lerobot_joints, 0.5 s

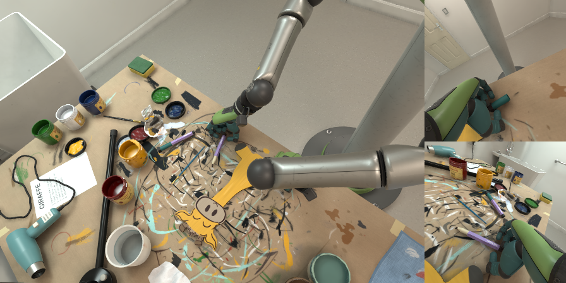R joints 56 -3 -83 45 17 -57 107, 678 50 756, 16 26 -95, 85 -53 0, 17, tips 17 24 106, 17 69 107, 6 44 74, -10 40 66, -22 39 60. L joints 53 26 -67 48 90 -99 -118, 500 241 755, -12 13 -98, 75 66 0, 16, tips 18 -25 106, 17 -69 107, 6 -44 73, -10 -40 66, -21 -39 60. Camera 686 489 1492, 3 -52 -86, -97 19 -15
{"right_j1.pos": 55.9, "right_j2.pos": -3.0, "right_j3.pos": -82.8, "right_j4.pos": 44.6, "right_j5.pos": 17.5, "right_j6.pos": -57.3, "right_j7.pos": 106.8, "right_grip.pos": 18, "right_thumb_x.pos": 16.8, "right_thumb_y.pos": 24.4, "right_thumb_z.pos": 105.9, "right_index_x.pos": 17.1, "right_index_y.pos": 69.3, "right_index_z.pos": 107.4, "right_middle_x.pos": 5.8, "right_middle_y.pos": 43.6, "right_middle_z.pos": 74.0, "right_ring_x.pos": -10.2, "right_ring_y.pos": 40.3, "right_ring_z.pos": 66.0, "right_little_x.pos": -21.6, "right_little_y.pos": 38.7, "right_little_z.pos": 59.9, "left_j1.pos": 53.3, "left_j2.pos": 26.1, "left_j3.pos": -67.0, "left_j4.pos": 48.0, "left_j5.pos": 89.9, "left_j6.pos": -98.8, "left_j7.pos": -117.6, "left_grip.pos": 17, "left_thumb_x.pos": 17.9, "left_thumb_y.pos": -24.9, "left_thumb_z.pos": 105.9, "left_index_x.pos": 17.0, "left_index_y.pos": -68.8, "left_index_z.pos": 107.5, "left_middle_x.pos": 6.0, "left_middle_y.pos": -43.6, "left_middle_z.pos": 72.5, "left_ring_x.pos": -9.8, "left_ring_y.pos": -40.2, "left_ring_z.pos": 66.4, "left_little_x.pos": -21.2, "left_little_y.pos": -39.1, "left_little_z.pos": 59.7}

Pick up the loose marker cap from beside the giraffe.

{"right_j1.pos": 55.5, "right_j2.pos": -4.3, "right_j3.pos": -82.9, "right_j4.pos": 41.4, "right_j5.pos": 17.7, "right_j6.pos": -55.7, "right_j7.pos": 106.0, "right_grip.pos": 12, "right_thumb_x.pos": 16.9, "right_thumb_y.pos": 28.6, "right_thumb_z.pos": 105.3, "right_index_x.pos": 17.2, "right_index_y.pos": 65.1, "right_index_z.pos": 105.9, "right_middle_x.pos": 6.8, "right_middle_y.pos": 43.6, "right_middle_z.pos": 70.7, "right_ring_x.pos": -10.2, "right_ring_y.pos": 40.3, "right_ring_z.pos": 63.0, "right_little_x.pos": -20.6, "right_little_y.pos": 38.7, "right_little_z.pos": 56.9, "left_j1.pos": 53.0, "left_j2.pos": 25.0, "left_j3.pos": -67.3, "left_j4.pos": 45.4, "left_j5.pos": 89.4, "left_j6.pos": -98.2, "left_j7.pos": -119.2, "left_grip.pos": 17, "left_thumb_x.pos": 17.0, "left_thumb_y.pos": -25.1, "left_thumb_z.pos": 106.8, "left_index_x.pos": 17.1, "left_index_y.pos": -69.6, "left_index_z.pos": 107.9, "left_middle_x.pos": 6.0, "left_middle_y.pos": -43.5, "left_middle_z.pos": 74.6, "left_ring_x.pos": -10.7, "left_ring_y.pos": -40.1, "left_ring_z.pos": 66.3, "left_little_x.pos": -20.7, "left_little_y.pos": -39.1, "left_little_z.pos": 59.5}
